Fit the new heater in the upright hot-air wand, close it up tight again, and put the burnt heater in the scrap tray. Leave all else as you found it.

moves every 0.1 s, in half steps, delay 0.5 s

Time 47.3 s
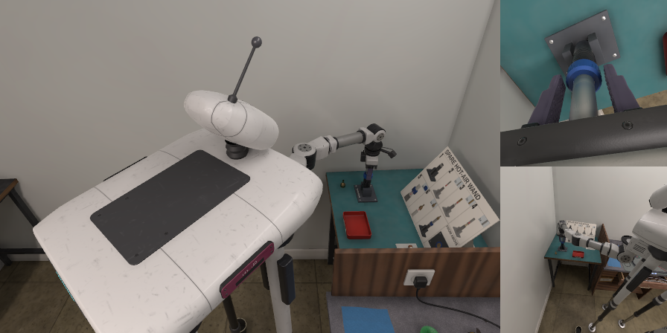C537 R613756552499600501466500406048e534690510

R501500499500622500500
R500500500500610500500
R500500500500568500500
R500500500
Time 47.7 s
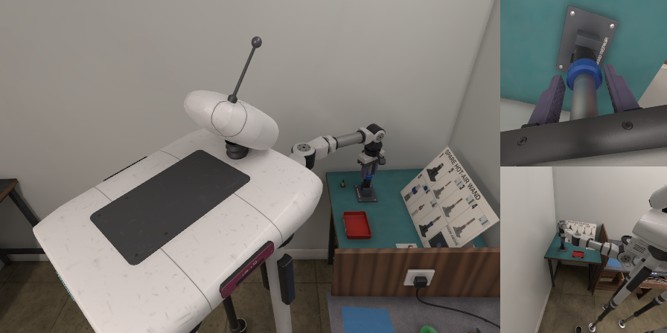C537 R613756553500600501403500478048e533690511

hold
R500500500500500500500
hold
hold
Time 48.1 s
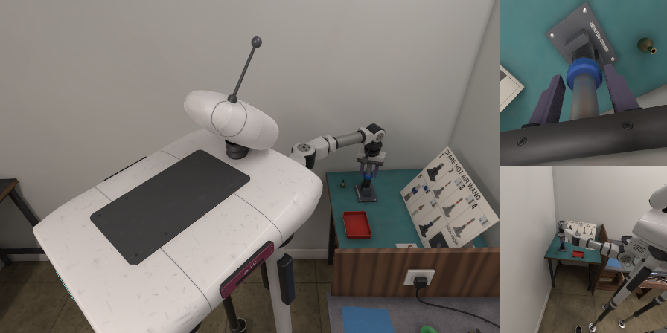C537 R613756553500600500411500546048e533690511

R500500500500500500460
R500500500500500500460
R500500500500500500460
hold
R500500500500500500460
R503500500500500500490
R503500500500488500490
R503500500500444500490
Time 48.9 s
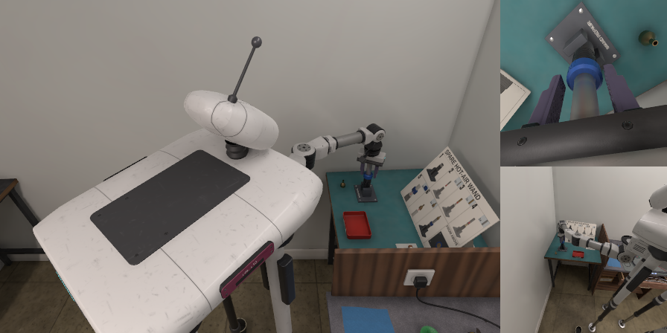C537 R613756552500600500414500550047e533690511

R503500500500402500500
R503500500500382500500
R503500500500378500500
R503500500500376500500
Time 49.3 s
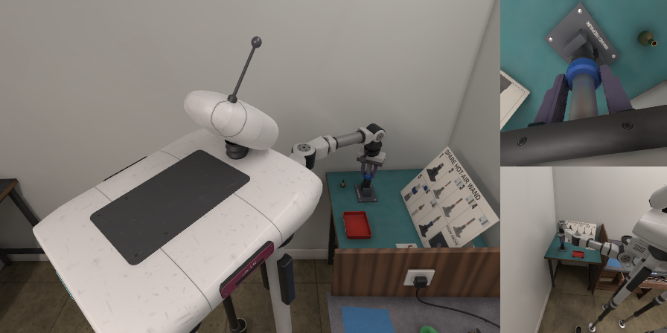C537 R613756553500600500412500548039e533690510

R503500500500376500500e501506499
R503500500500378500500
R503500500500378500500
R503500500500376500500
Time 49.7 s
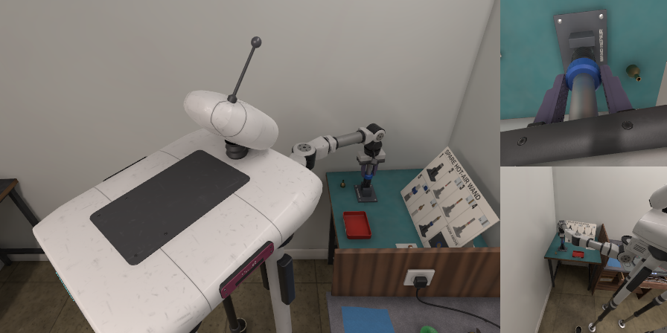C537 R613756553500600500404500471039e534690510

R503500500500376500500
R503500500501376499500
R503500500501376499500
R503500500500378500500
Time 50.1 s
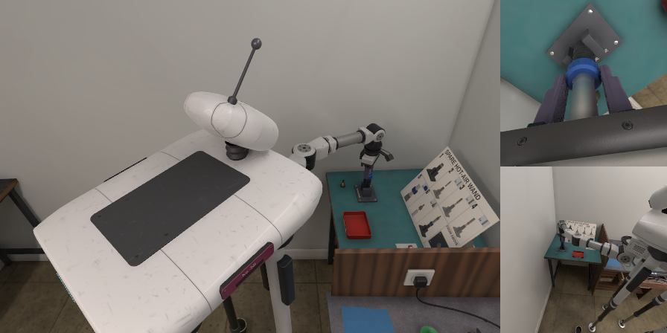C537 R613756553499600500452500412039e534690510

R503500500500378500500
R503500500501376499500
R503500500501376501500
R503500500500376500500
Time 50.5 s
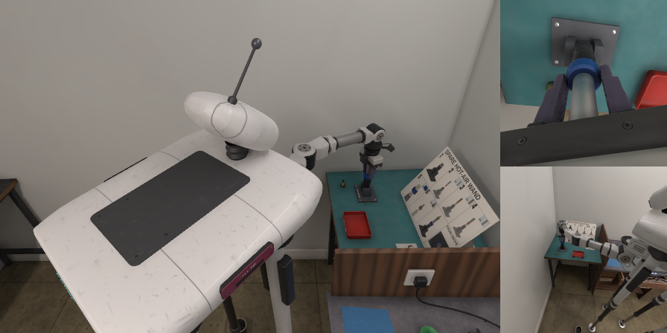C537 R613756553500600500539500408039e534690510

R503500500500378500500
R503500500500378500500
R503500500500378500500e503506500
R501500501500378500500
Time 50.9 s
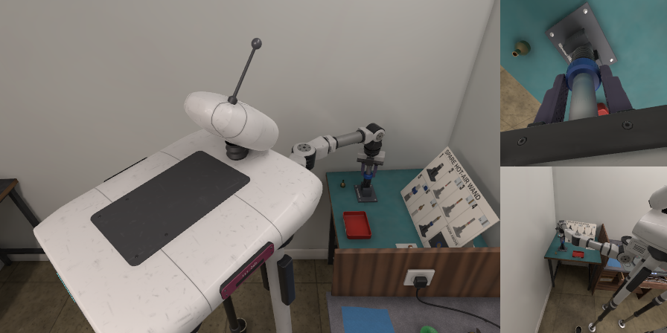C537 R613756553500600499596500473039e533690511

R503500500500388500500
R501500499500432500500
R501500499500476500500
hold
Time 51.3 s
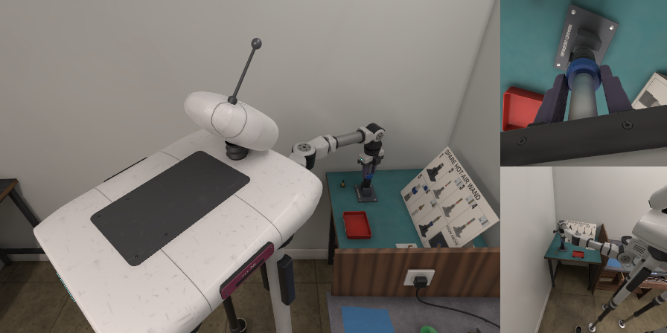C537 R613756552500600499574500567039e534690510

hold
R501500501500502500515
R501500501500500500509
hold
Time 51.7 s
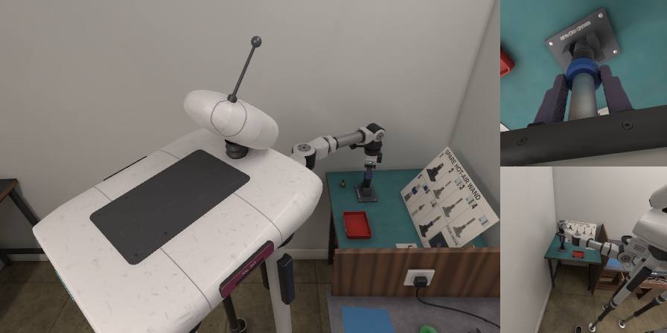C537 R613756552500600500530500595039e534690510

hold
R500500500
hold
R499496501
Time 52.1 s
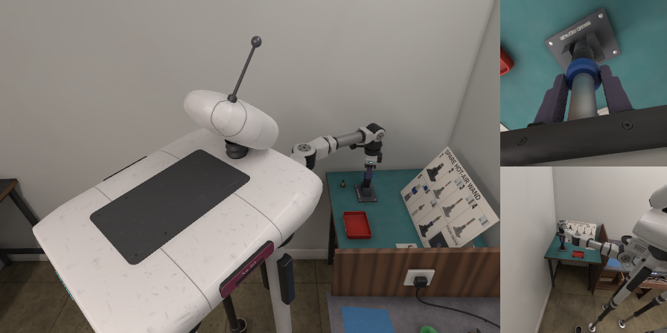C537 R613756553500600500530500595039e534690510

R499484501
R499472499
R499468499
R499474501
R499484501
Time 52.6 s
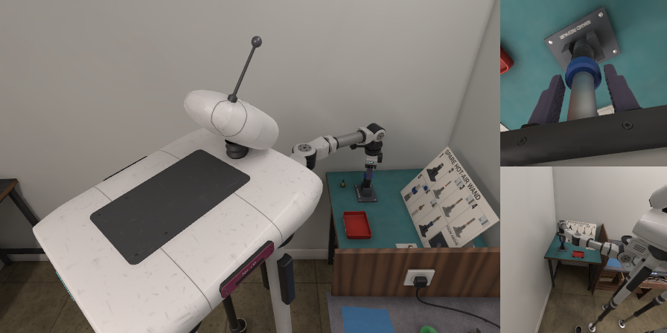C537 R613756552500600500530500596048e534690510

hold
R500500500
hold
R500502500500500500460
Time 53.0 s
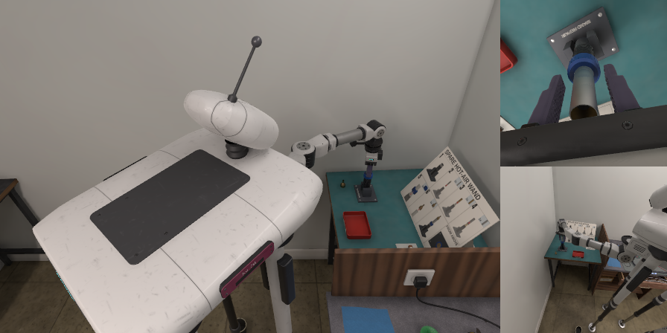C537 R613751552500600500529500596048e533688511

R500502500500500500460
R500500500500500500460
hold
R500500500500500500460
R500500500500500500470
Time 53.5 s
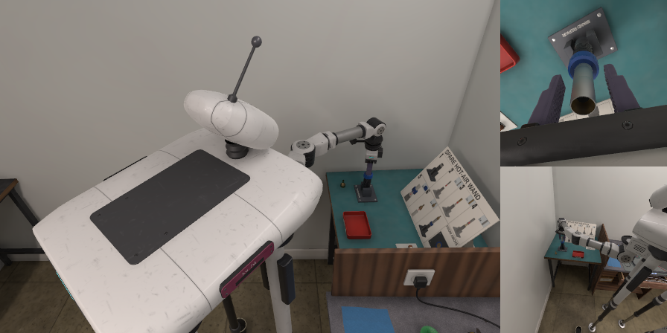C537 R613749553500600500530500596048e533687511

hold
hold
R500494500
R500476500
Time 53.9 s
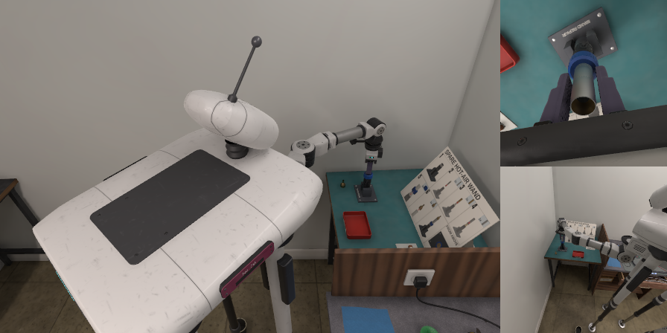C537 R613749553500600500530500596022e533687511

R500452500
R500432500
R503420500500502500500
R503422497500504500500
R504434490500508500500
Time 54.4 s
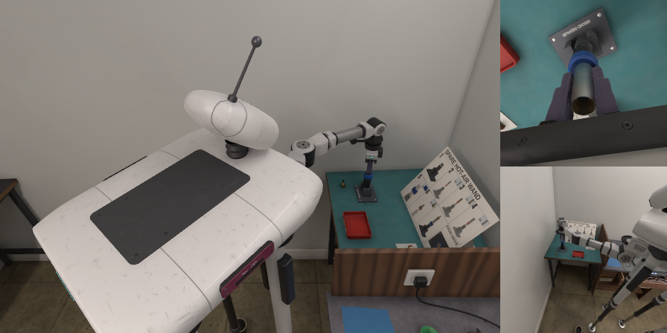C537 R613747553500600500530500596022e533686511

R508456472500526500500
R513480454500546500500
R516504443500558500500
R518520437500564500500
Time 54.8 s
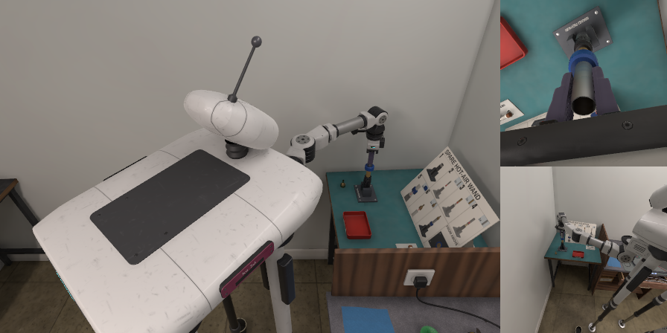C537 R613733553500600500530500595022e533680510

R517530436500568500500
R516536437500568500500
R517550442500566500500
R517566447499564501500
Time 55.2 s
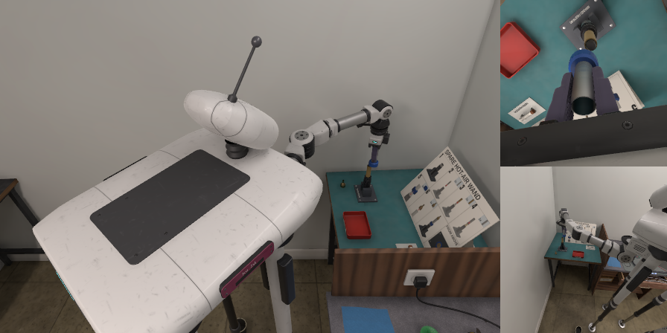C537 R615726546500600500552500585022e533675510

R512586459499558501500
R507600473500550500500
R503604489499542499500
R500604497499534499500
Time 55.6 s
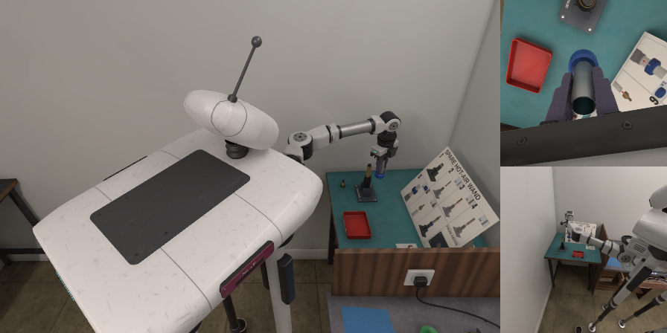C537 R619733532500600500587500550022e531677511

R499604499500530500500
R500598500501528499500
R500576500501522499500
R499552501500514500500
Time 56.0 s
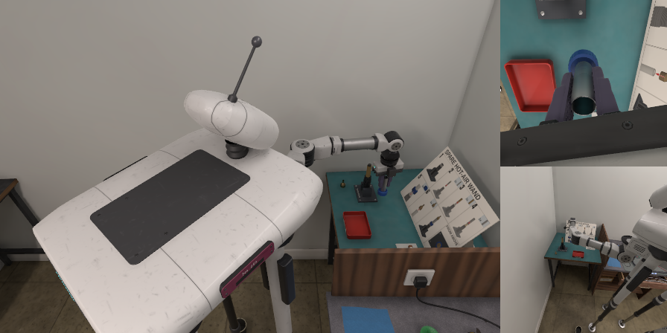C537 R621752525500600500599500511022e532686511

R499526501
hold
hold
R501502501500500500530
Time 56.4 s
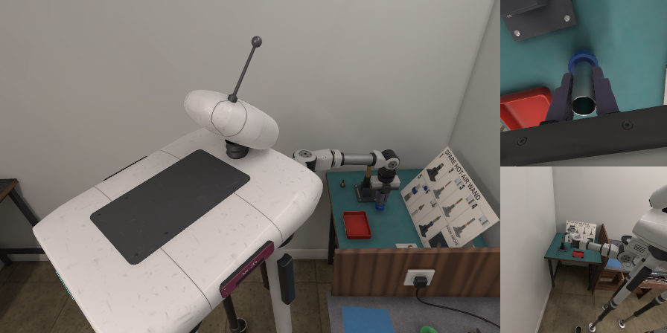C537 R621775524500600500599500488022e534699509

hold
hold
hold
hold
hold
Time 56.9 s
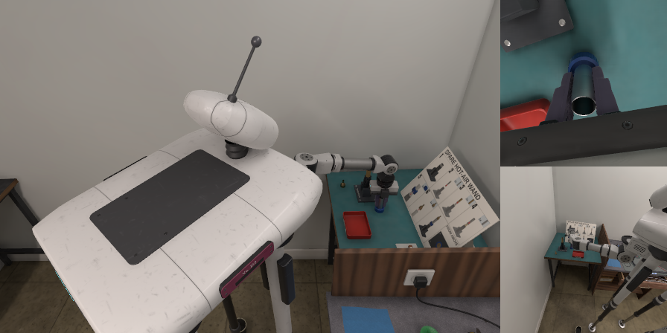C537 R621778525500600500599500485022e535700509

hold
hold
R500492500500502500500
R500468500500510500500
R500438500500520500500
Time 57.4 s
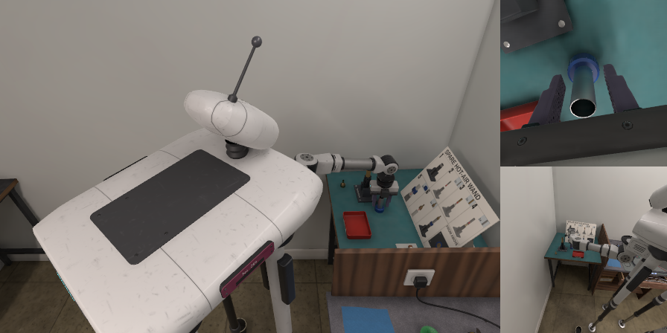C537 R621778525500600500599500485052e535700509

R500412500500528500500
R500398500500532500500
R500394500500534500500e496454507
R500396503500536500500
R496406516500538500500
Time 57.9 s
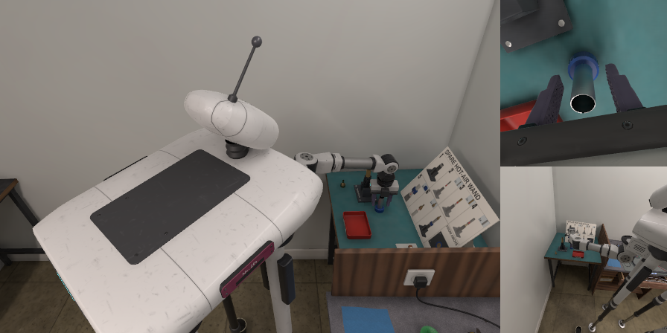C537 R622774525500600500598500480052e534697510

R489414534500540500500
R483438556499544501500
R479456571499544501500
R476476580500542500500
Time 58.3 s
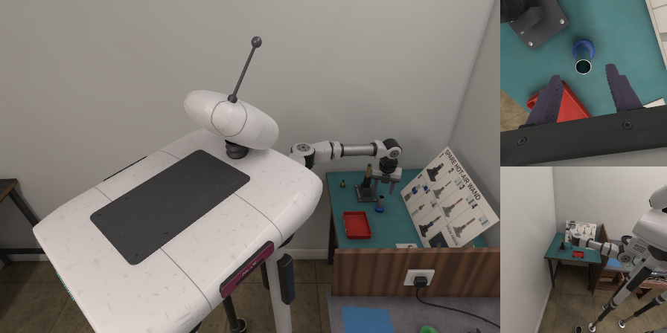C537 R622755525500600500592500460052e532689511

R475490578500540500500
R479510571500536500500
R484528557500534500500
R491550536503528500500
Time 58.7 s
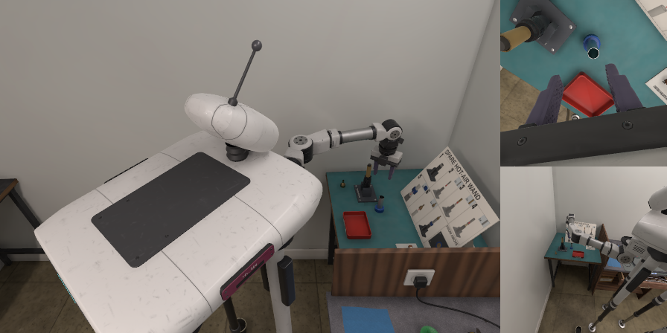C537 R619737532500600500576500435052e531681511

R498562517503522500500
R499560504500516500500
R500546500500510500500
R500526500
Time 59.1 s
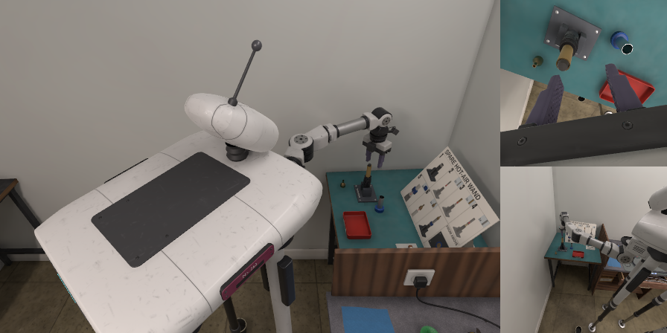C537 R614735549500600499551499414052e533681511

hold
hold
R500498500500500500461
hold
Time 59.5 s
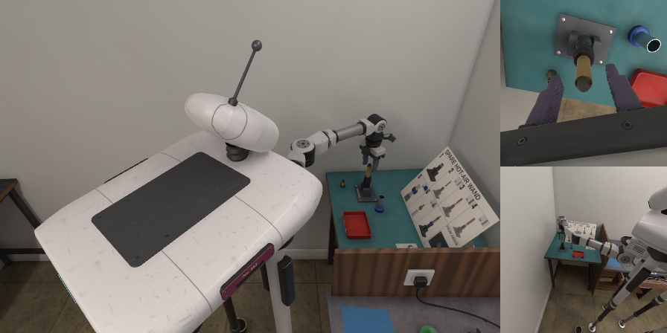C537 R613746553500600500538500408052e533686511

R500500500
hold
hold
hold
R500494500
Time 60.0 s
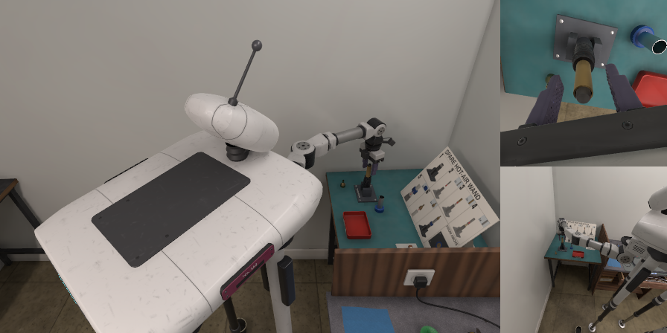C537 R613749553500600500537500407051e533687511

R500474500
R500450500
R500430500
R500420497
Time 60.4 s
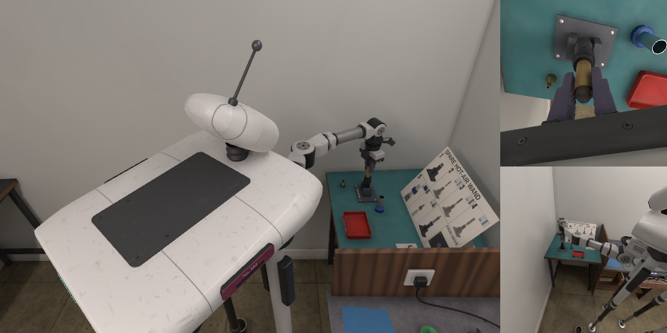C537 R613749553500600500537500407019e533687511

R497422494500502500500
R487438490500506500500
R471466478499510501500
R454492467499516501500
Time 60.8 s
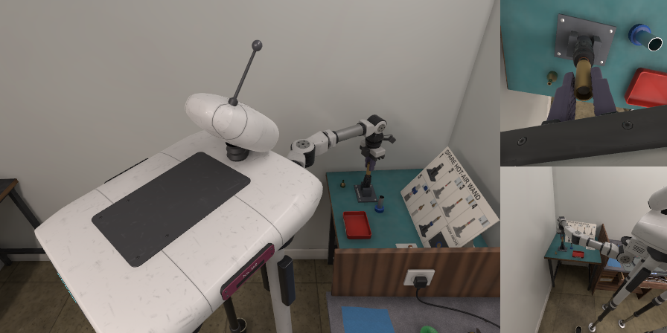C537 R613744553500600500537500407019e533685511

R440518453499522499500
R430536446499526499500
R430554446499528501500
R438570452499528501500
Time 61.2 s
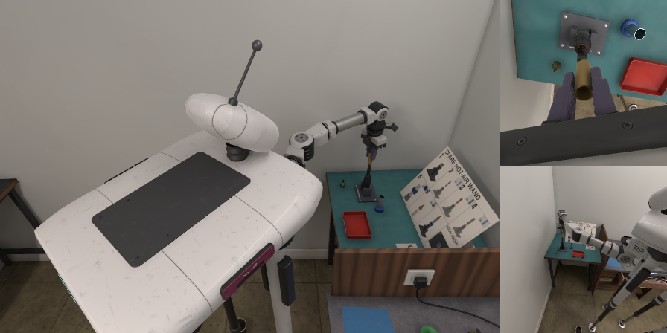C537 R612728551500600500535500406019e531677511

R455590463497524500500
R471602475497518500500
R486608489499514501500
R494610497500510500500
